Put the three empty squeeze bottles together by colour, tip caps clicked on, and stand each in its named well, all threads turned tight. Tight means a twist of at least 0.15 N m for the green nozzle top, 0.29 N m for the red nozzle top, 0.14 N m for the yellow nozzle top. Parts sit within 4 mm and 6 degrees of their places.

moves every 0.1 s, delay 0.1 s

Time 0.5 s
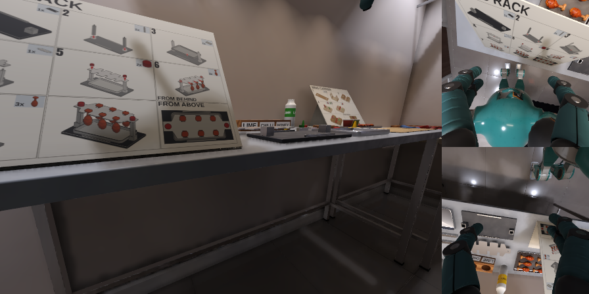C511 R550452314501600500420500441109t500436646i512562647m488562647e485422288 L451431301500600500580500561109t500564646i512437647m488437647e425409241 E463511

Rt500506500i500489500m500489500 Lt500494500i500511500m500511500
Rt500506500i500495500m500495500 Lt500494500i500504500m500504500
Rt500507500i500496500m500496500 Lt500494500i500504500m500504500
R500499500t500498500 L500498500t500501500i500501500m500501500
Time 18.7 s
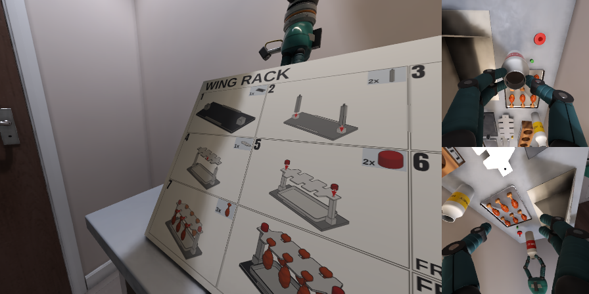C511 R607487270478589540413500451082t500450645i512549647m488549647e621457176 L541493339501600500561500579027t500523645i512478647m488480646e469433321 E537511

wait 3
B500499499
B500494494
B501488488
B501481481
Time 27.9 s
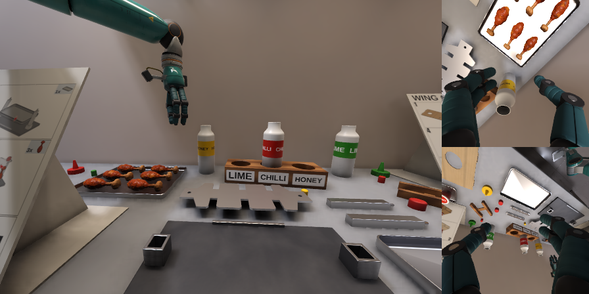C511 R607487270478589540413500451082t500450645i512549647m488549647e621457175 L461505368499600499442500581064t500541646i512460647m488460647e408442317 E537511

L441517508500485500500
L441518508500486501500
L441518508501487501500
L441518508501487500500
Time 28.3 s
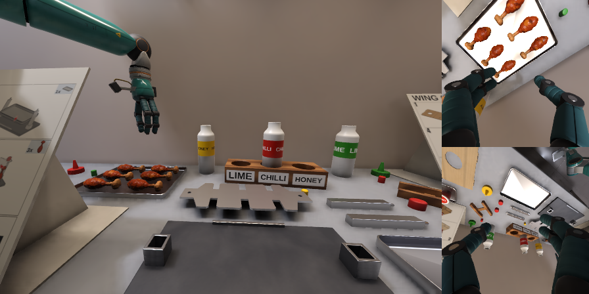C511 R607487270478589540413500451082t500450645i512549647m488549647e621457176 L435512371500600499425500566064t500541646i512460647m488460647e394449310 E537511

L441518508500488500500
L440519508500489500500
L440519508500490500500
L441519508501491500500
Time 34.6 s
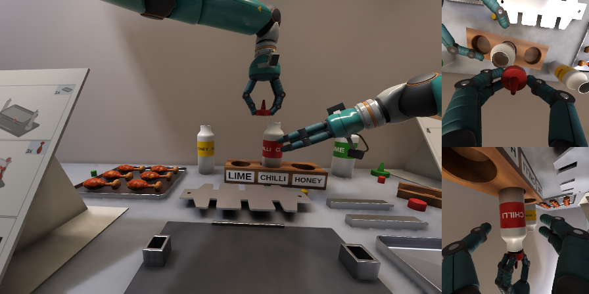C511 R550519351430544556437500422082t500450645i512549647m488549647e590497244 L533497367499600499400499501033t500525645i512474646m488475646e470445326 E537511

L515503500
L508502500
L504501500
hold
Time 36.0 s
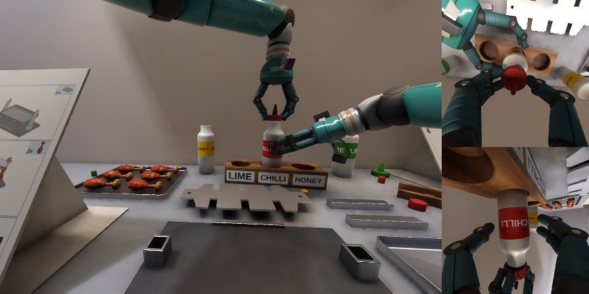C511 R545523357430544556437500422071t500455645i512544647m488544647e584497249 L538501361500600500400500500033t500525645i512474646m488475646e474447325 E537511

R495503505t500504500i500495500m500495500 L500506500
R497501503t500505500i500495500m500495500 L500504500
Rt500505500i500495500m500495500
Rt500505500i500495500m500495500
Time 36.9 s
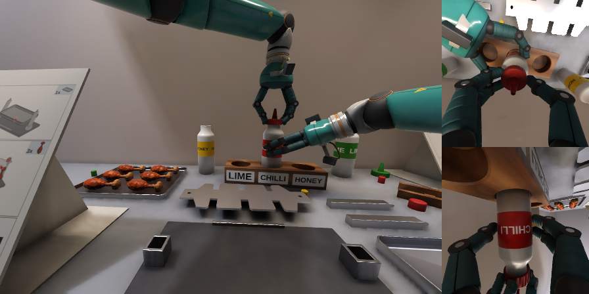C511 R543525359430545556437500422054t500462646i512533647m488534647e580497251 L538504361500600500400500500033t500525645i512474646m488475646e472448326 E537511

Rt500526494i500483496m500483496
Rt500527492i500481495m500481495
Rt500527492i500479495m500479495
hold
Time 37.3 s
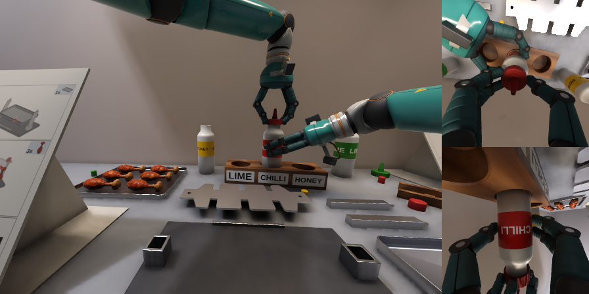C511 R543525359430545556437500422050t500465645i512532647m488532647e580497251 L538504361500600500400500500033t500525645i512474646m488475646e472448326 E537511

R500500500 L500501501
L500502501500502500500
L500502501500514500500
L500503501500529500500
L501503501501543500500
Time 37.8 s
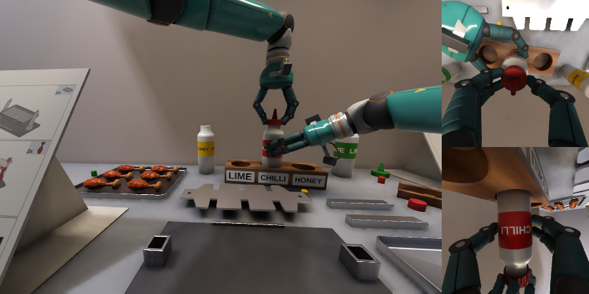C511 R543525359430545556437500422050t500465645i512532647m488532647e580497252 L538504361501600500401501514033t500525645i512474646m488475646e473448326 E537511

R500500500 L501503501501553500500
L501503501501558501500
L501503502501559501500
L501503501500559500500
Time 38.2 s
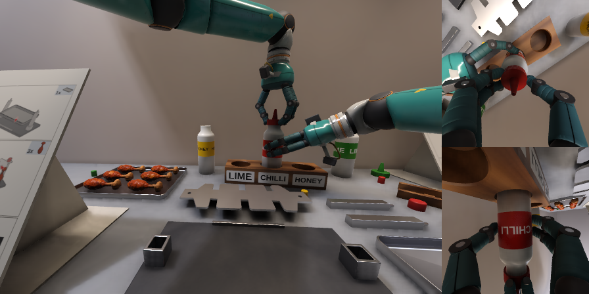C511 R543525359430545556437500422050t500465645i512532647m488532647e580497252 L539504361500600500439500579033t500525645i512474646m488475646e473450327 E537511

L501503501500559500500
L501503501501559500500
L501503501501558500500
L501503501501559500500e501500500
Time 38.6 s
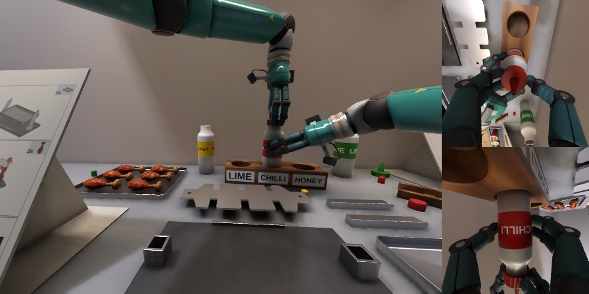C511 R543525359430545556437500422050t500465645i512532647m488532647e580497252 L539504361500600499520501598033t500525645i512474646m488475646e474452327 E537511

L501503500501559500500
L501503500502559500500
L501503500501559499500
L501503500501559499500
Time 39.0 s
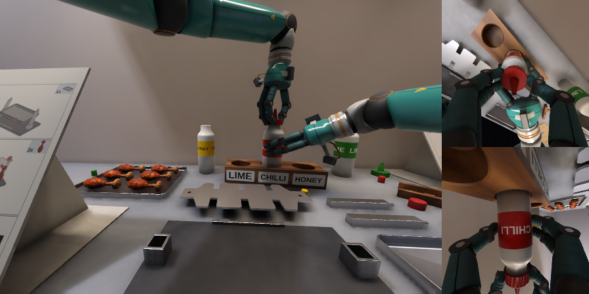C511 R543524359430545556437500422050t500465645i512532647m488532647e580497252 L539504361499600500588501548033t500525645i512474646m488475646e474452327 E537511

L501503500501559499500
L501503499500559499500
L500503500500559499500
L499503500501559499500
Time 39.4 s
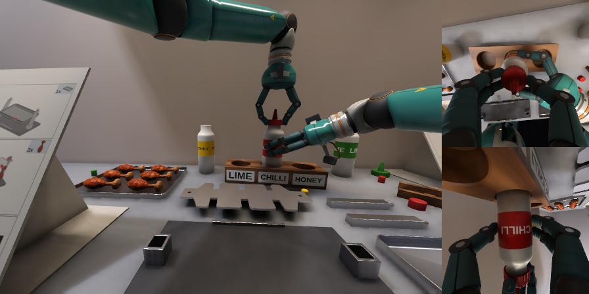C511 R543524359430545556437500422050t500465645i512532647m488532647e580497252 L539504361500600500594500465033t500525645i512474646m488475646e474454328 E537511

L499503500500559499500
L499503500500559500500
L499503500500559500500
L499503500500559500500
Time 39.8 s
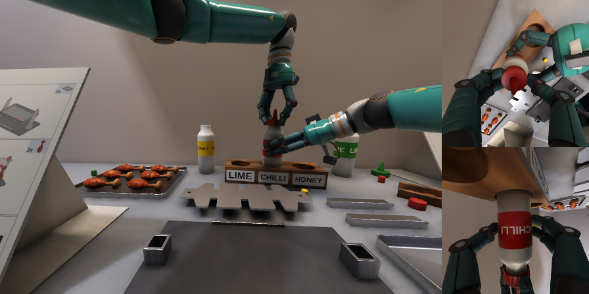C511 R543524359430545556437500422050t500465645i512532647m488532647e580497252 L539504360500600500534500406033t500525645i512474646m488475646e473455328 E537511

L499503501500559500500
L499503502500559500500
L499503502500557500500
L499503501500547500500e498499500
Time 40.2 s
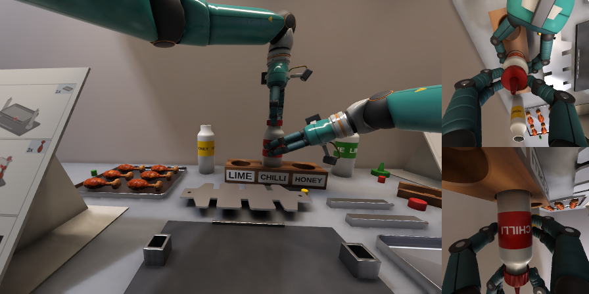C511 R543524359430545556437500422050t500465645i512532647m488532647e580497252 L539504361500600500451500413033t500525645i512474646m488475646e472456329 E537511

L499502501500534500500t500476491i500520493m500519494
L500502501500519500500
hold
hold
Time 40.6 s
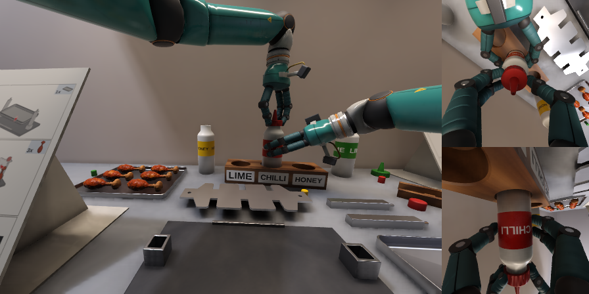C511 R543525359430545556437500422050t500465645i512532647m488532647e580497252 L538505361500600500420500440033t500525645i512474646m488475646e472456329 E537511

Lt500482494i500515496m500515496
Lt500494499i500505499m500505499
L500501501t500501500i500499500m500499500
L500501500500498500500t500502500i500498500m500498500
L500502500500486500500t500503500i500497500m500497500
L500502500500471500500t500503500i500496500m500496500
L500502499500457500500t500505500i500495500m500495500
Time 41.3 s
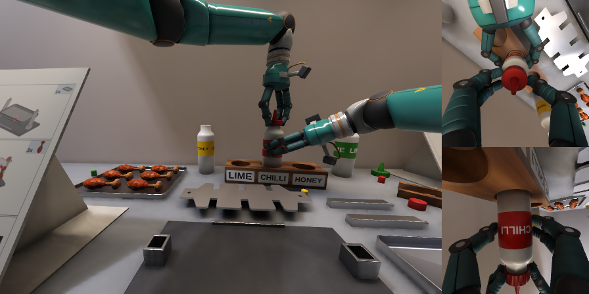C511 R543524359430545556437500422050t500465645i512532647m488532647e580497252 L538505361500600500425500434039t500528646i512472646m488473646e472456329 E537511

L501500499500448500500i500497500m500497500
L501500499500443500500i500499500m500498500
L502500499500442500500
L502500500500442500500
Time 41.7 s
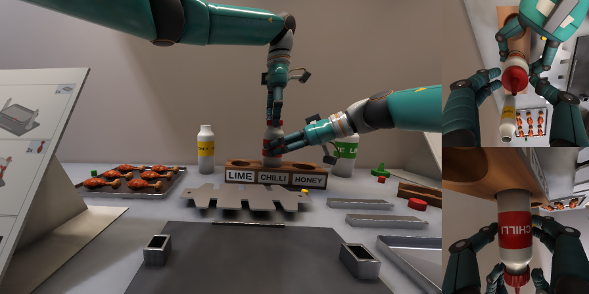C511 R543524359430545556437500422050t500465645i512532647m488532647e580497252 L539505360500600500488500401047t500533646i512468646m488469646e472456329 E537511

L502500500500443500500
L501500500499443500500
L501500501500442500500
L501500501500442500500
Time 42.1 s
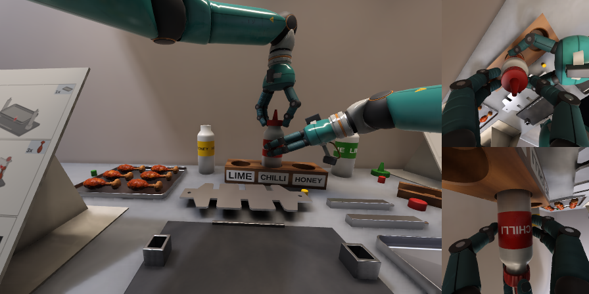C511 R543524359430545556437500422050t500465645i512532647m488532647e580497252 L539505360500600500567500425048t500533646i512468646m488469646e473455328 E537511

L501500501500442500500
L500500501500443500500e501495499
L500501501500443500500
L500500501500442500500
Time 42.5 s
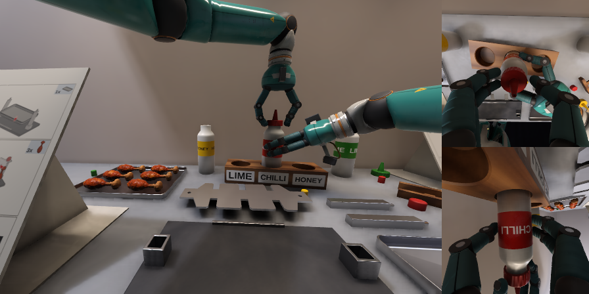C511 R543524359430545556437500422050t500465645i512532647m488532647e580497251 L540505361500600500600500502048t500533645i512468646m488469646e473454328 E537511

L500500501500442500500
L500500501500443500500
L499500501500443500500
L499500501499442500500
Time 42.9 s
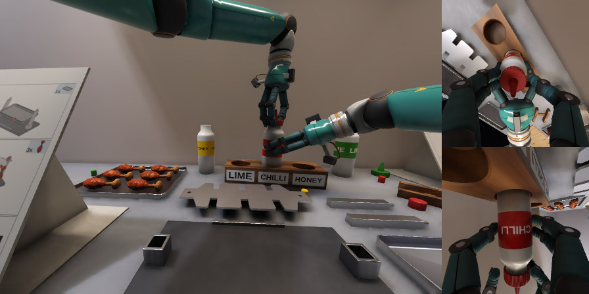C511 R543524359430545556437500422050t500465645i512532647m488532647e580497252 L540505361500600500564500576048t500533645i512468646m488469646e474453327 E537511

L499500501499442500500
L499500501500442500500e499494498
L499500500500444500500
L499500500500454500500
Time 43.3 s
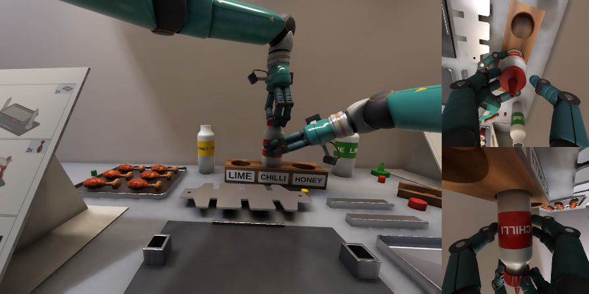C511 R543525359430545556437500422050t500465645i512532647m488532647e580497251 L539505362500600500484500599048t500533645i512468646m488469646e473451327 E537511

R500502500500500500500 L498501500500467500500
R500500500 L499500500500482500500
hold
R500500500
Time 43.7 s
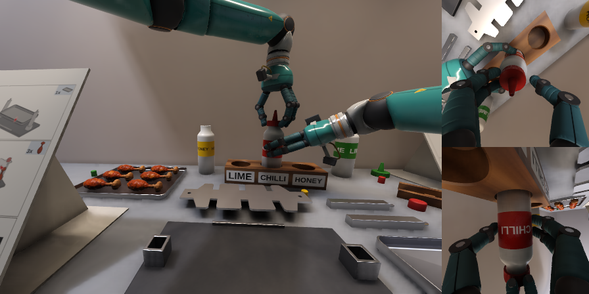C511 R543525359430544556437500422050t500465645i512532647m488532647e580497251 L539505362500600500438500578048t500533646i512468646m488469646e473450327 E537511

hold
Lt500496500i500504500m500504500
Lt500495500i500505500
Lt500495500m500504500
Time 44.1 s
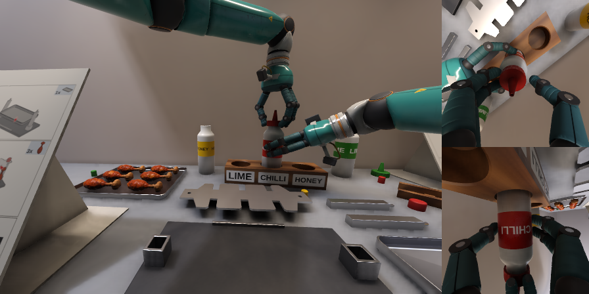C511 R543525359430545556437500422050t500465645i512532647m488532647e580497251 L539506362500600500437500578045t500531646i512470646m488470646e473450327 E537511

Lt500495500i500499500m500504500
Lt500495500i500499500m500504500
Lt500495500m500504500
Lt500496499i500504500
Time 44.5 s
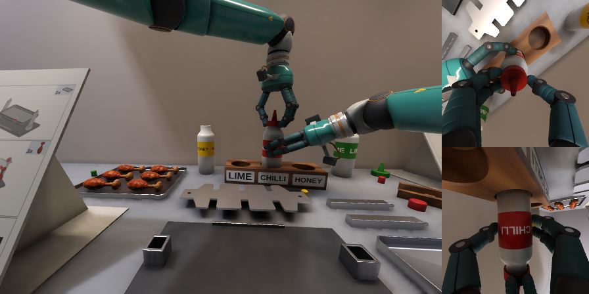C511 R543525359430545556437500422050t500465645i512532647m488532647e580497251 L539506362500600500437500578038t500526646i512470647m488473647e473450327 E537511

Lt500488496i500511498m500510498
Lt500481492i500517495m500516495
Lt500479491i500518495m500518494
L500500500500502500500t500485495i500513497m500514496
L501500500500515500500t500485495i500513497m500513496
L501500500500530500500
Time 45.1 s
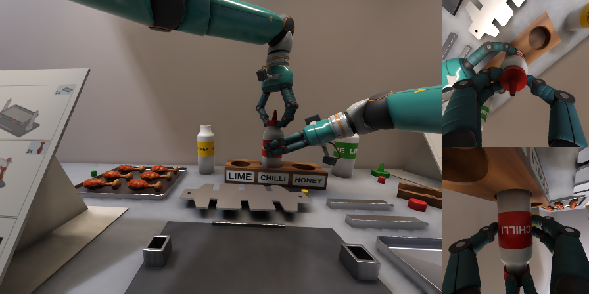C511 R543525359430544556437500422050t500465645i512532647m488532647e580497251 L539506362500600500438500579034t500524645i512472646m488474646e473450327 E537511

L501500500500544500500
L501500500500555500500
L501500500501560500500
L501500500501560500500
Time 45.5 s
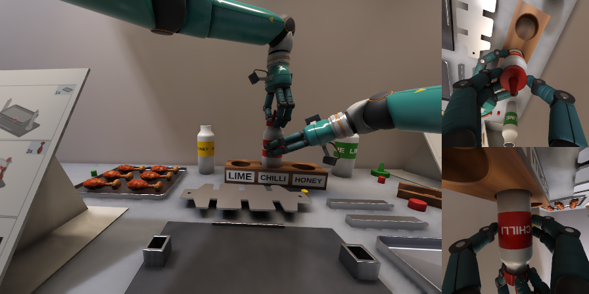C511 R543525359430544556437500422050t500465645i512532647m488532647e580497251 L539506362500600499494501600034t500524645i512472646m488474646e473452327 E537511

L501500499501560500500
L501500499500560500500
L500500499500561500500
L500500499501560499500
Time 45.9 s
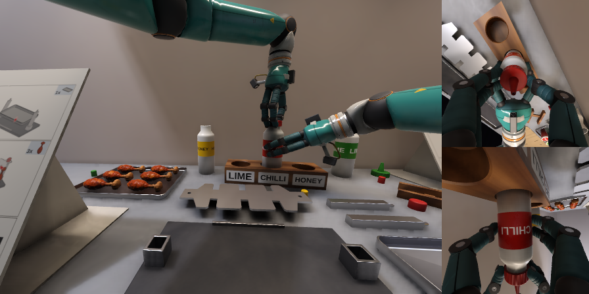C511 R543525359431545557437500422050t500465645i512532647m488532647e580497251 L540506361500600500574500568034t500524645i512472646m488474646e474454327 E537511

L500500499501560499500
L500500499501560500500e498498500
L500500499500560500500t500482494i500515496m500515496
L500500500500559500500t500480492i500517495m500517495
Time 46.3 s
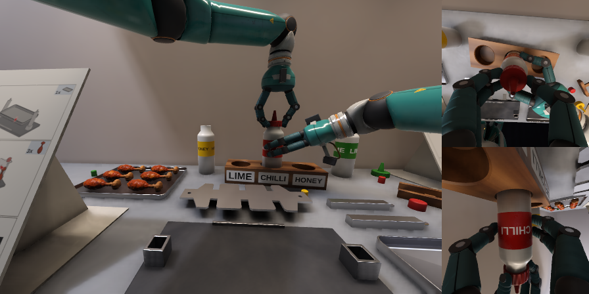C511 R543525359431545556437500422050t500465645i512532647m488532647e580497251 L539506361500600500599500485034t500524645i512472646m488474646e473454328 E537511

L499500500500553500500t500478491i500519494m500519494
L499500500500545499500
L499500500500533499500
L499500501501523500500m500518494
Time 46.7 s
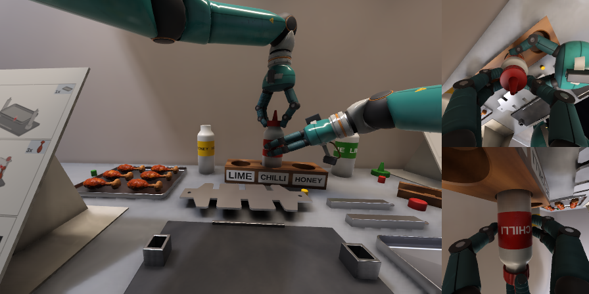C511 R543524359430545556437500422050t500465645i512532647m488532647e580497252 L539506360500600500559500420034t500524645i512472646m488475646e473455328 E537511

L500500501501518500500
L500500501500516500500
L499500501500516500500
L500500500500516500500
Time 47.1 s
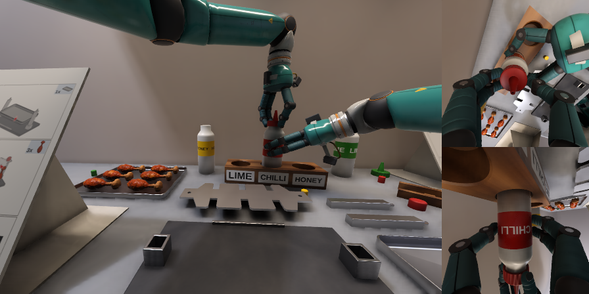C511 R543524359431544557437499423050t500465645i512532647m488532647e580497252 L539506360500600500533500406033t500524645i512472646m488475646e472455329 E537511

L500499500500516500500
L500499500500515500500
L500500501501512500500
L500500501501509500500
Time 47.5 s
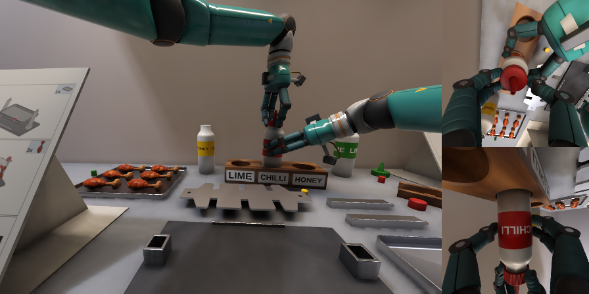C511 R543524359431544557436500423050t500466645i512532647m488532647e580497251 L539506360500600500511500401033t500524645i512472646m488476646e472456329 E537511

L500499500500507499500
R500500500500500500500 L500500500500500500500
hold
hold
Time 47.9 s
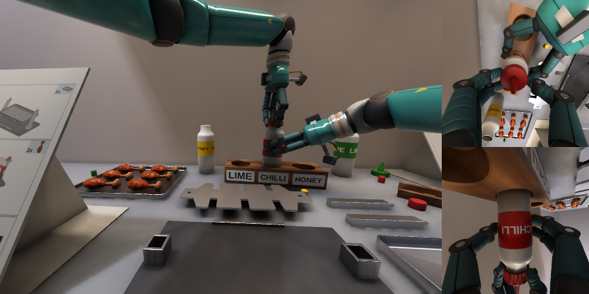C511 R543524359431544558436499424050t500466645i512532647m488532647e580497251 L538506360500600500504500400033t500524645i512472646m488476645e472456329 E537511

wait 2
Rt500524493 Lt500479492m500515496
Rt500512498i500490498m500490498 L500499500t500490497i500509498m500507498
R500499499t500499500i500501500m500500501 Lt500501500i500500501m500500501
Rt500498500i500502500m500502500 L500499500t500502500i500498500m500499500
R502499498t500498500i500503500m500503500 L500498500t500502500i500497500m500497500
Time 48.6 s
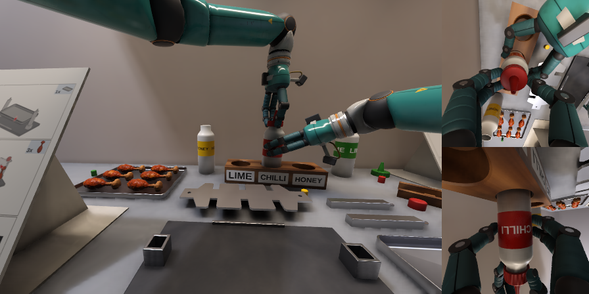C511 R543524359431544557436499423052t500464645i512533647m488533647e581497251 L539506360499600500505500400035t500525645i512472647m488476646e472456329 E537511

R506497495t500498500i500503500m500503499 L500492500t500503500i500496500m500496500
R512493490t500492500i500509500m500510499 L500484500t500509500i500493500m500491500
R522485481t500486500i500514500m500514500 L500472499500498500500i500495500
R533479471499501499500t500489500m500512500 L500464499500495500500i500497500
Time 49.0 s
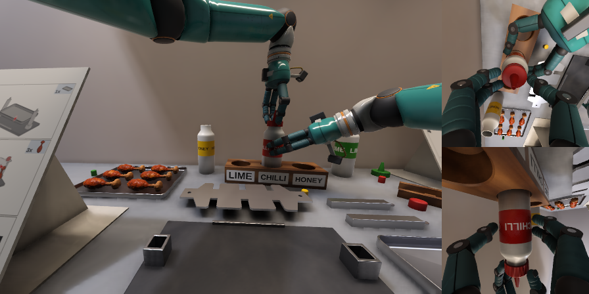C511 R545523357431544557436500423060t500460645i512537647m488537647e584497249 L539502360500600500505500400043t500530645i512467647m488471646e473454328 E537511

R538476462496502497500t500494500 L500469499500490500500
R537477456493503495500 L500482499500485501500m500498501
R535479453491504494500 L500492500500487501500
R533481453490505493500 L500495501500491500500
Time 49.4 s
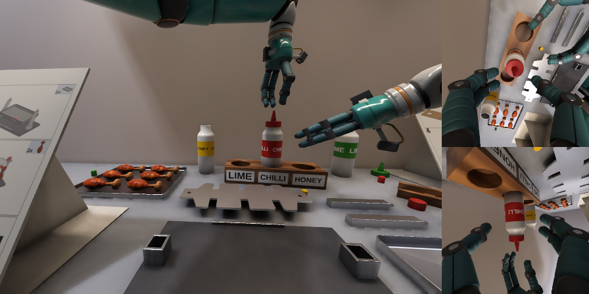C511 R560513342435550557433498426082t500450645i512549647m488549647e602493235 L539490360500600500519500402053t500536645i512465647m488466646e475449326 E537511

R532481452490505492500 L500497501500495500500
R531481452489506491500 L500498500500498500500
R531481452489507491500
R530482453489507491500
